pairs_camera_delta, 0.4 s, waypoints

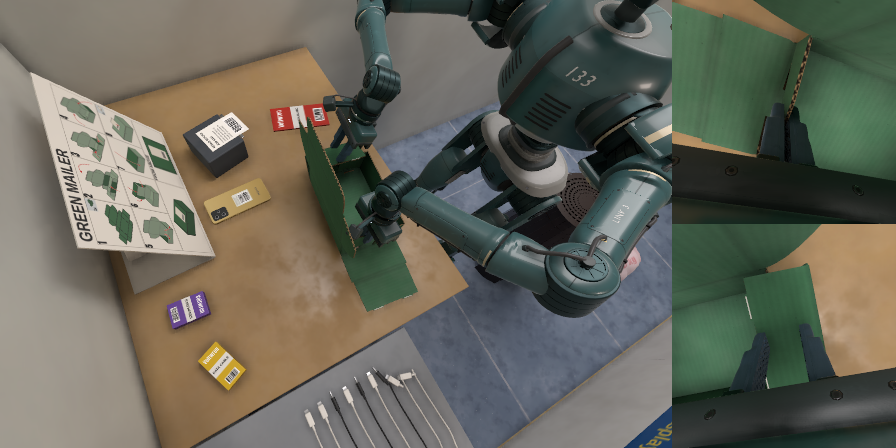R 6 -186 809, -41 47 78, -35 -87 33, 32. L 75 32 780, -18 45 88, -46 -82 33, 2. Base. Camera 766, 7 -41 -91

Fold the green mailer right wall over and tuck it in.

R: position x=-14 y=-13 z=+12 rotation rx=-10.2 ry=+3.2 rz=-6.9 grip=+40 | L: position x=-1 y=+0 z=+1 rotation rx=+0.0 ry=-0.1 rz=+0.0 grip=+1
